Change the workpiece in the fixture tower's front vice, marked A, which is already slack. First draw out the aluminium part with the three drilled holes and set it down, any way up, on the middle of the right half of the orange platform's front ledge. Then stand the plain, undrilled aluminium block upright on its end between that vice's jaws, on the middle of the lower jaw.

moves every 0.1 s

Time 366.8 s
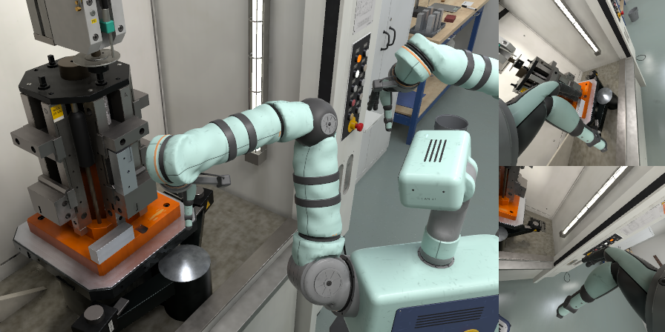C534 R575630494500600500483500599081t513490603i518589604m503590605e649613477 L472647433500600500517500401080t513510603i518411604m503411605e532609450

R502499499 L502498499
L500500503500501502500
L497503508501502505500t500499500
L494506516502504508500i500501500m500501500
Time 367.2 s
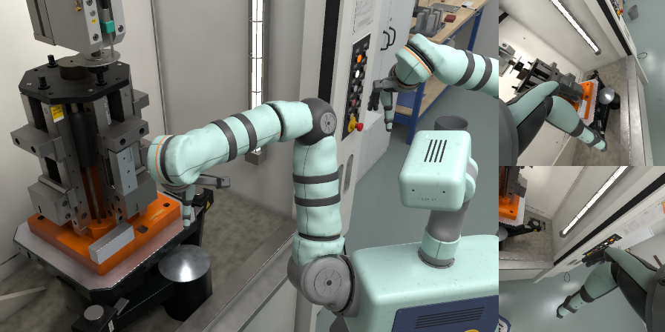C534 R576630494500600500483500599081t513490603i518589604m503590605e649613477 L471648435497600501515501401080t513510603i518411604m503411605e532610452

L491509524504506511500t501500500
L488512529504507514500t500500501
L487513531504507516500t500498501i500501501m500503500
R501498500 L487513531505508516500t500499500m500501500
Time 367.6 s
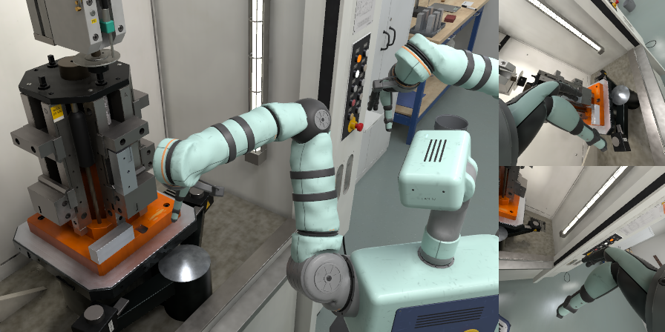C534 R575630494500600500483500599081t513490603i518589604m503590605e650613477 L464655449475596508503509400080t513509604i518412605m503413605e531615462

L487513530505508516500t500499501
L486513530504508516500m500501500
L486514529504507516500t500499500i500501500
L487514529505507516500
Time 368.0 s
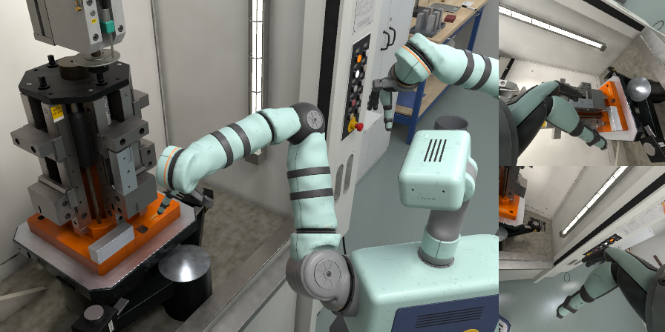C534 R575630494500600500483500599081t513490603i518589604m503590605e649613477 L456661463454587517488513402080t513508604i518414605m503413605e530623472

L487513530505508516500t500498500i500501500m500501500
L486514530505508516500m500501500
L486514530505508516500i500501500m500502500
L486514530505508516500
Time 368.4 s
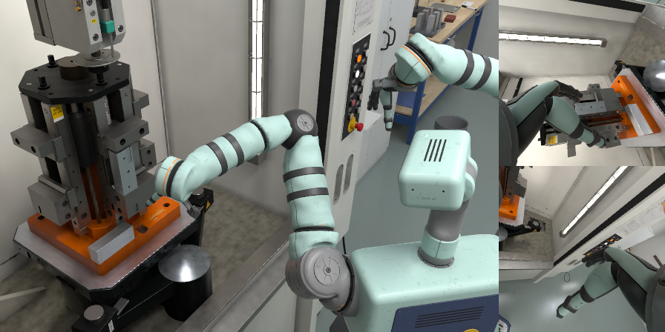C534 R575630495500600500483500599081t513490603i518589604m503590605e649613477 L449667476439575527475515404079t513506604i518415605m503414605e528631480

L486514530505508516500t500499500i500502500m500502500
L486514530505508516500i500501500e493517513
L487514530505508516500t500498500i500501500e493518512
L486514530504508516500m500501500e491520512
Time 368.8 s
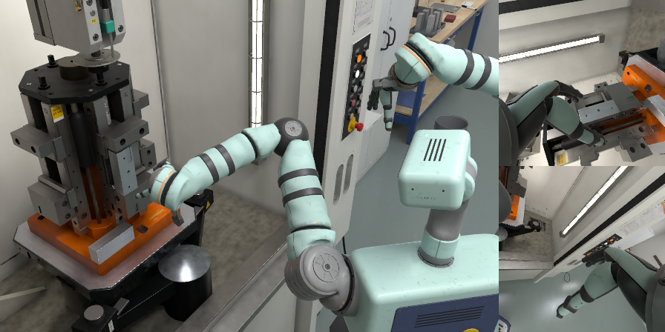C534 R575630494500600500483500599081t513490603i518589604m503590605e649612477 L441673490428557539461513409076t513505604i518417605m503416605e524639486

L486514530504508516500i500501500m500501500
L486514530505508516500
L486514530505508516500t500499500i500501500m500501500
L486514530505508515500m500501500
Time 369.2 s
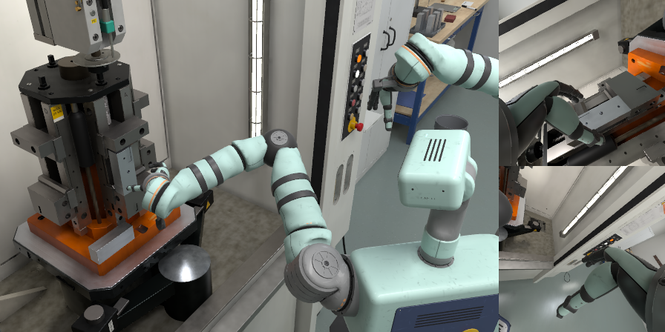C534 R575630495500600500483500599081t513490603i518589604m503590605e649613477 L433681505422534552446506416073t513504604i518418605m503417605e519649490

L486514528505507515500i500501500m500501500
L489511523504506513500m500501500
L493507517503505509500
L497503509502503506500
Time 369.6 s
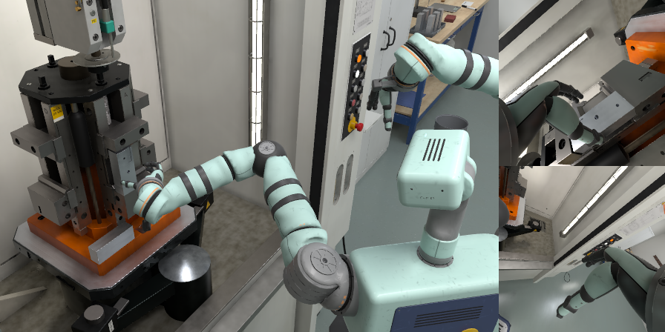C534 R575630495500600500483500599081t513490603i518589604m503590605e650613477 L428685515422518560439500421072t513503604i518419605m504418605e513658493

L500500503
hold
hold
hold
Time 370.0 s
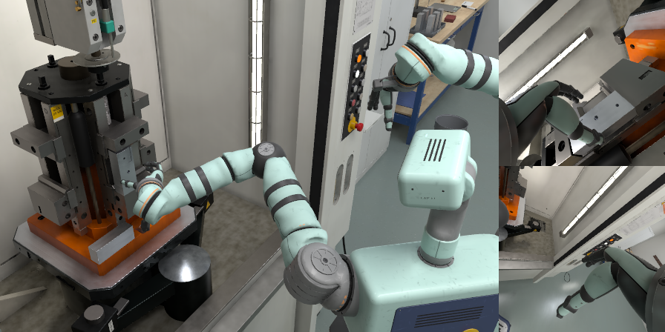C534 R575630494500600500483500599081t513490603i518589604m503590605e650613477 L427686516422517561439500421072t513503604i518419605m504418605e513659493

hold
hold
L502496498
hold
hold
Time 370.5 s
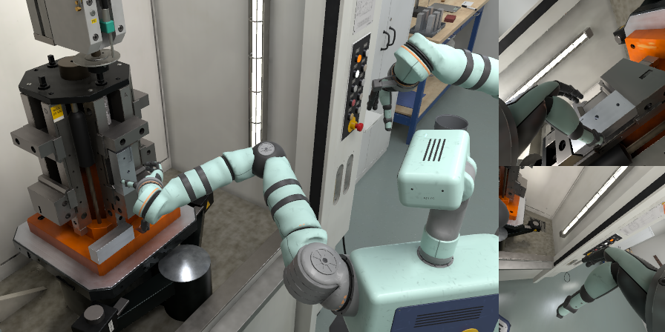C534 R575630495500600500483500599081t513490603i518589604m503590605e649613477 L427685515422517561438500421072t513503604i518419605m504418605e513659493

hold
hold
L497500502t499499500m500501500
L491502505t499497500i500503500m500503500
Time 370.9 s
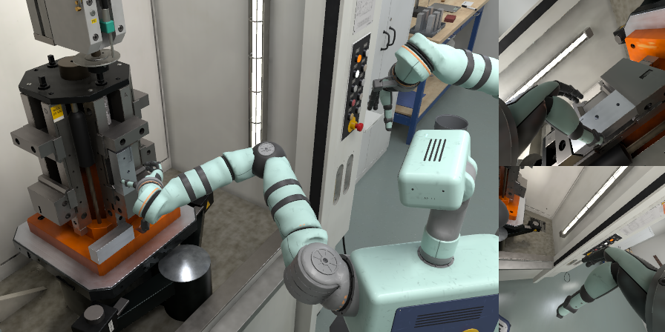C534 R575630494500600500483500599081t513490603i518589604m503590605e649613477 L427685516422517561439500421072t513503604i518419605m504418605e513659493

L486502509t500494501m500502500
L483501512500499500500t500486501i500508501m500504500
L485500512t500498500i500501500m500501500
L490499508500500500500t500492500i500506500m500504500
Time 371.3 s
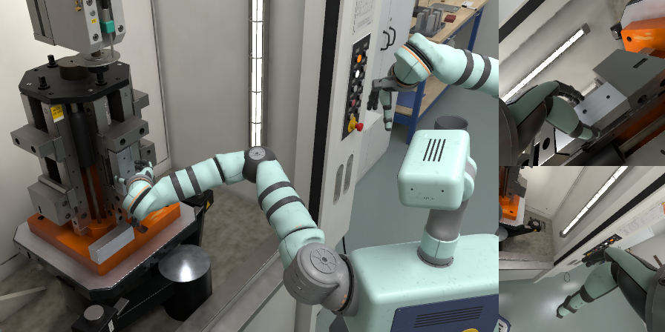C534 R575630494500600500483500599081t513490603i518589604m503590605e649613477 L420687520422517560439500421059t513495605i518424606m504421605e508662492

L496498503t500504499i500499499m500502500
Li500499500
Lt500505500
L502498499t500497500i500504500m500503500
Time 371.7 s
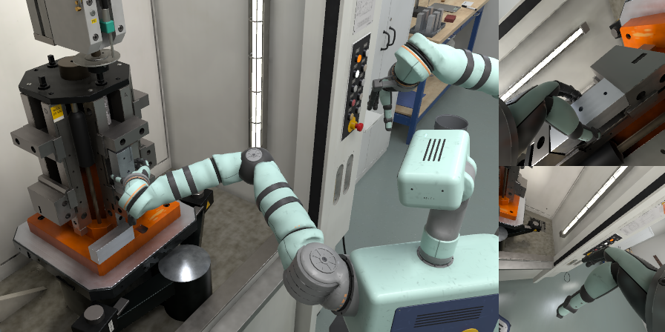C534 R575630494500600500483500599081t513490603i518589604m503590605e650613477 L418687522422517560439500421060t513496604i518424605m504424605e506662491

Lt500494500i500505500m500505500
Lt500495500m500505500
Lt500495500i500505500m500505500
Lt500495500i500505500m500505500
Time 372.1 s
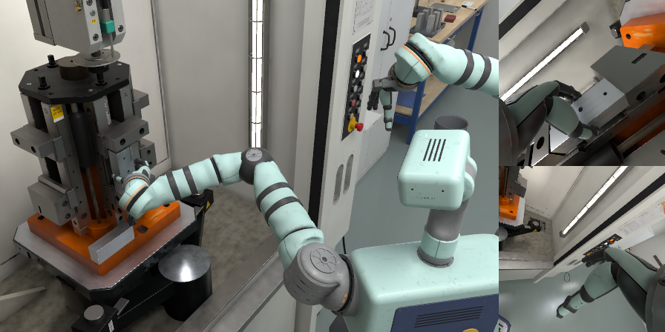C534 R575630494500600500483500599081t513490603i518589604m503590605e650613477 L418687522422517560439500421050t513492604i518429605m504429605e506662491

Li500505500m500505500
Lt500499500i500501500m499500500
Lt500490499i500506499m500503499
Lt501479497i500513499m500506499
Lt502472494i500518497m500509498
hold
Lt502472493i499519496m500511498
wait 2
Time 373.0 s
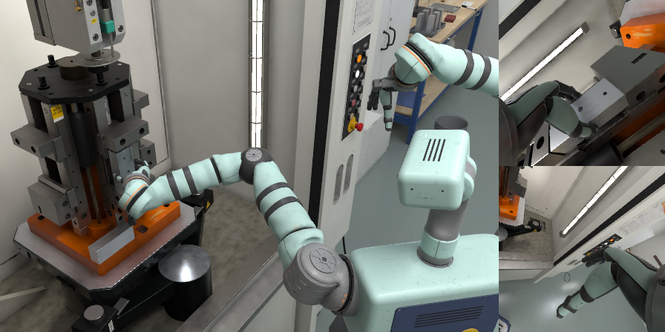C534 R575630494500600500483500599081t513490603i518589604m503590605e650613477 L418687522422517560439500421044t513488604i518432605m503431605e506662491

hold
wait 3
L503497498
hold
hold
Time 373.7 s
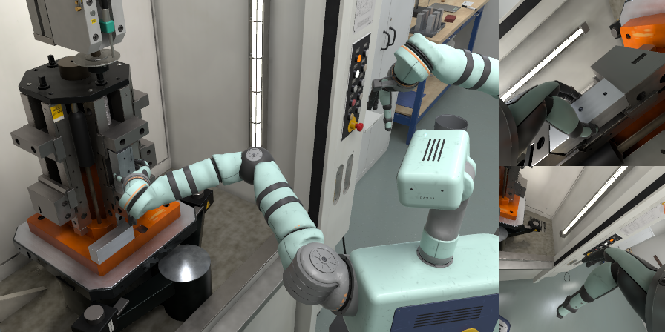C534 R575630495500600500483500599081t513490603i518589604m503590605e650613477 L418687522422517560439500421044t513489605i517432605m503432605e507662491

L505496497
L508494494
L514494490e509493501
R503499498 L519496486
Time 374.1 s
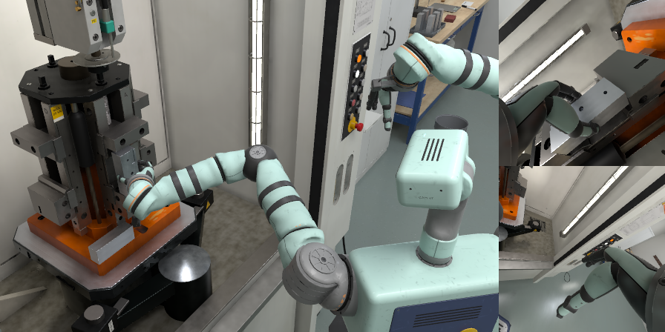C534 R575630495500600500483500599081t513490603i518589604m503590605e650613476 L422686519422517560439500421044t515489605i518432605m503432605e509660492

L520495486
L517495488
L509496492t498472493m501509498
L503497497
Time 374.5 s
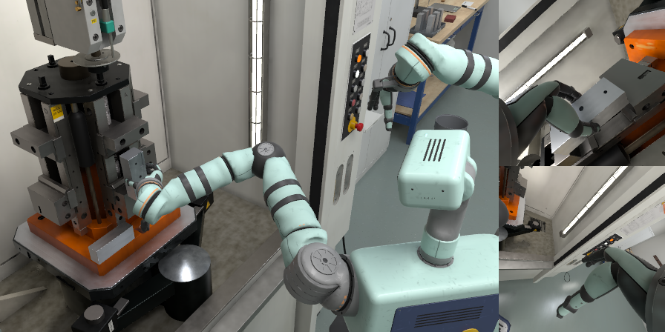C534 R575630494500600500483500599081t513490603i518589604m503590605e650613476 L427686516422517560439500421044t515489605i518432605m504432605e513659493

hold
hold
L507501503500500500500
L514507508
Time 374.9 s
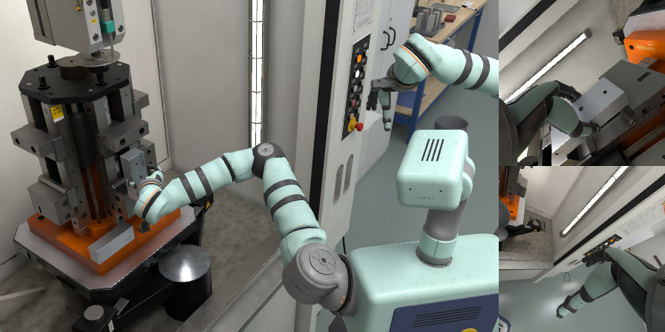C534 R575630495500600500483500599081t513490603i518589604m503590605e650613477 L428688517422518560439500421044t515489605i518432605m504432605e514659493

L520515514500499500500t497472493
L525522521499499500500
L528527526e525513508
L528530529499500499500e523511506
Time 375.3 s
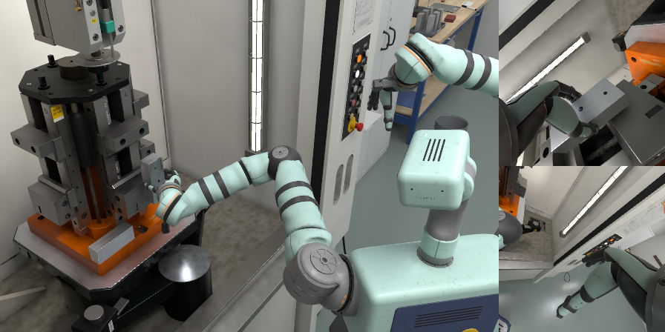C534 R575630495500600500483500599081t513490603i518589604m503590605e650613477 L438699528421518559440499420044t513489605i518432605m504432605e523664497

L525531531499499499500
L521532531
L516536528
L509539524500499500500
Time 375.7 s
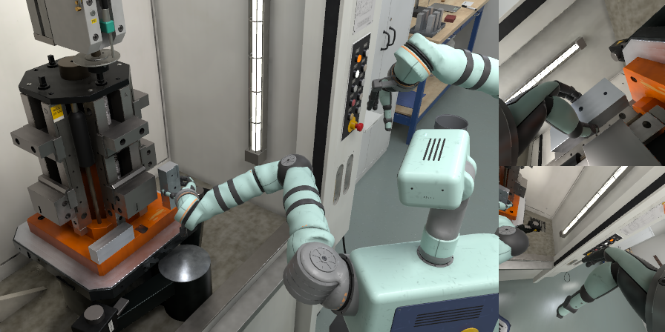C534 R575630495500600500483500599081t513490603i518589604m503590605e649612476 L445716542421519558441499419044t513488605i518432605m504432605e530672499

L497537516e490522502
L487532509500499501500e480522500
L481522508e477517498
Re500500501 L480511510500499500500e477512497
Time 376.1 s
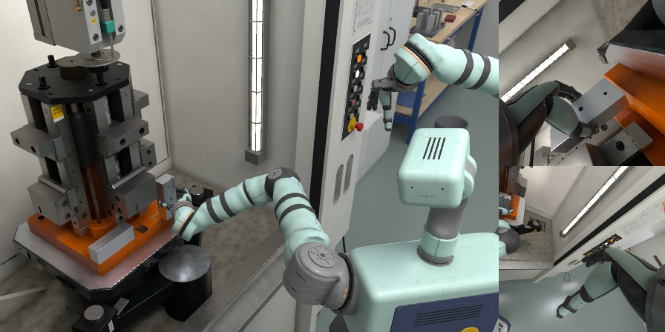C534 R575630495500600500483500599081t513490603i518589604m503590605e650612477 L438729548420519556442499418044t513489605i518432605m504432605e523682499

L481503511e477508497
L484504509e480508496
L490498506
L496499502
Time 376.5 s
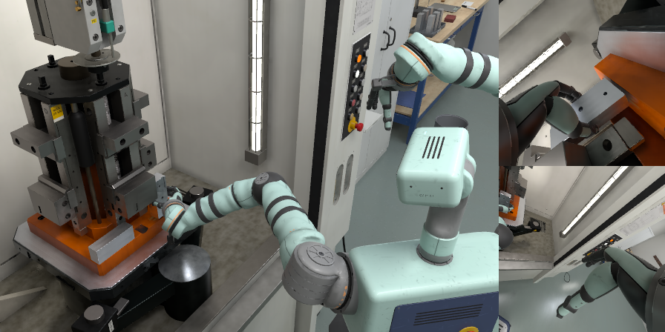C534 R575630495500600500483500599081t513490603i518589604m503590605e650612477 L432732552419519556443499418044t512488605i518432605m504431605e516684498

hold
hold
hold
hold
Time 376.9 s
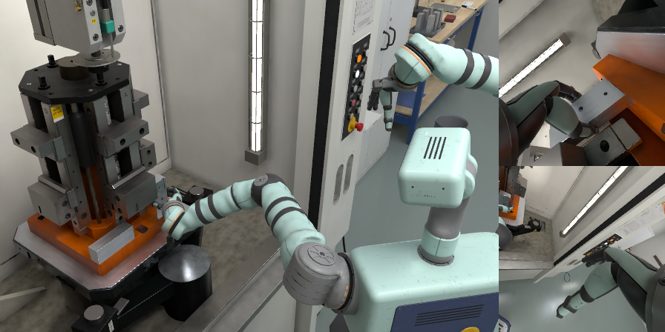C534 R575630495500600500483500599081t513490603i518589604m503590605e650612477 L431733552419519556443499418044t512488605i518432605m504432605e515685497

hold
L501498499t500479496i500514498m500508499
Lt500493500i500505500m500503500
Lt500501500i500499500m500499500
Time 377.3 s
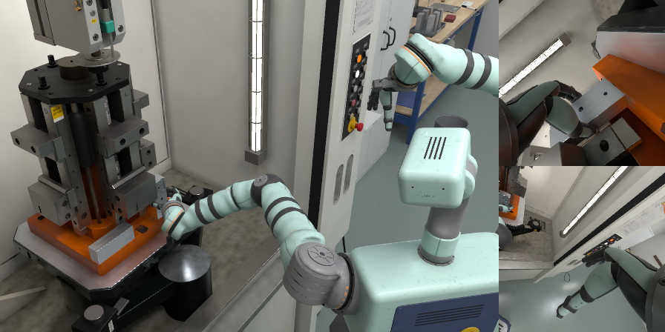C534 R575630494500600500483500599081t513490603i518589604m503590605e650612477 L431733552419519556443499418045t513490605i518432605m504431605e515685497

Lt500501500
Lt499501500i500498500m500498500
Lt499501500i500498500m500497500
Lt499506499i500494500m500494500
Lt500509499i500491500m500491500
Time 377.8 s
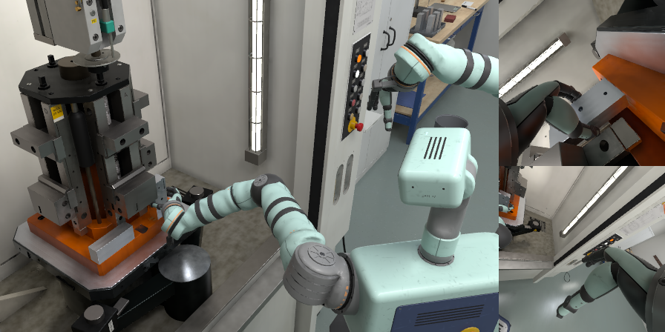C534 R575630494500600500483500599081t513490603i518589604m503590605e650612477 L431733552419519556443499418052t512493605i518428605m504428605e515685497

L502498498t500507500i500494500m500494500
Lm500498500
hold
hold
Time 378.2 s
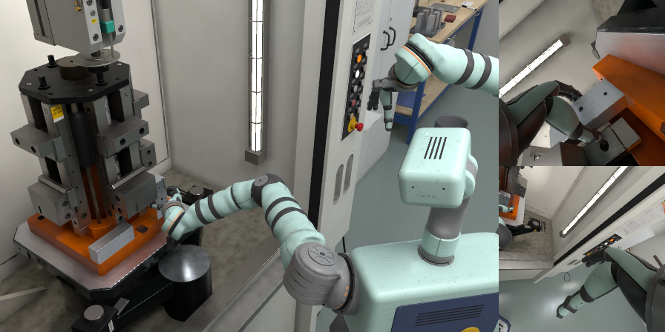C534 R575630494500600500483500599081t513490603i518589604m503590605e650612477 L431733552419519556443499418064t512500605i518422605m504422605e515685497

L508498495
L514498488
L519497480501498498500
L520497474501496494500
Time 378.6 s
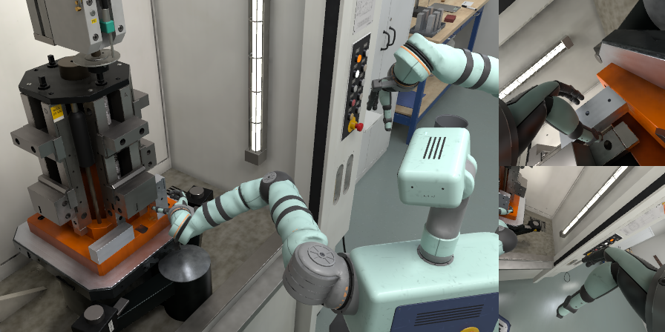C534 R575630495500600500483500599081t513490603i518589604m503590605e650612477 L437733545419521555444501417064t512500605i518422605m504423605e520684499

L510497473502494490500t500499500
L498497473503492487500t501500500e502495500
L492498473503490485500t501496500i500503500m500502500e500496500
L491497474503490484500t500499500i500501500m500501500e499494500
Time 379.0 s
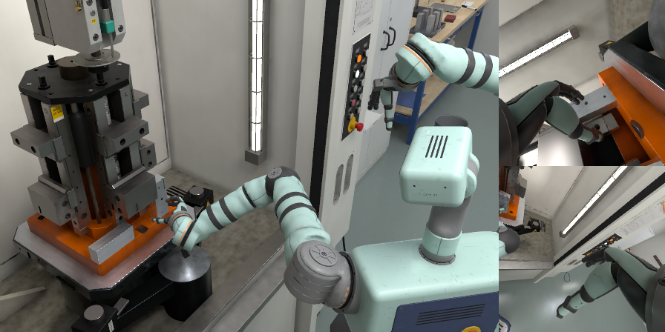C534 R576630494500600500483500599081t513490603i518589604m503590605e650611477 L437733534418536545457515411062t513498605i518424605m504423605e523681499

L492498474502490484500t500496500i500503500m500502500e498495500
Re500499501 L492495475503490485500t500501500i500499500m499500500e497495499
L492495474503490486500e493492499
L492494474503490485500t500501500i500499500e493489498
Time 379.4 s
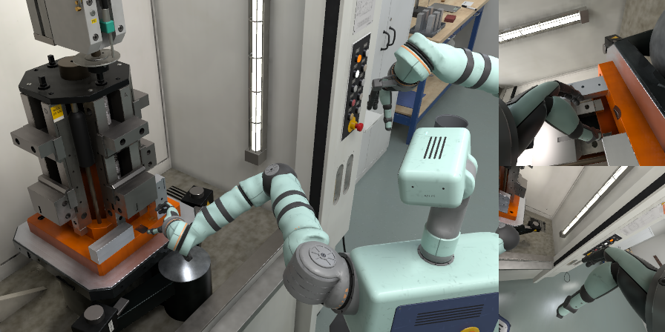C534 R575630494500600500483500599081t513490603i518589604m503590605e650612477 L433732522423552535476527407061t513498605i518423605m503424605e521678499

L492497474502490485500e491496498
L490495475503490485500e492498498
L490494476503490485500m501500500e489492497
L490495477502490485500i500501500e485485495
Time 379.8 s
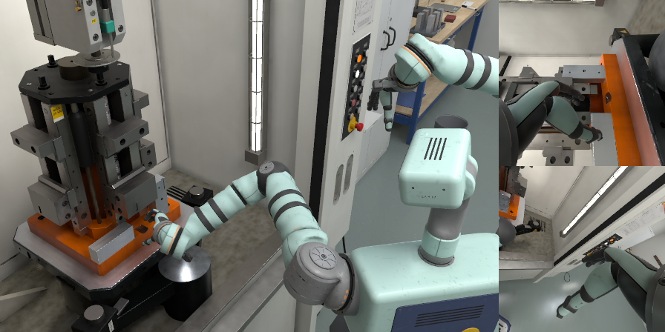C534 R575630495500600500483500599081t513490603i518589604m503590605e650612477 L429732511432568527498535406061t513498605i518424605m503424605e517676498

L489493478502490485500e486485495
L489494480503490485500e490495497
L489494483503490485500t500499500e489493496
L488493486502490485500t500501500
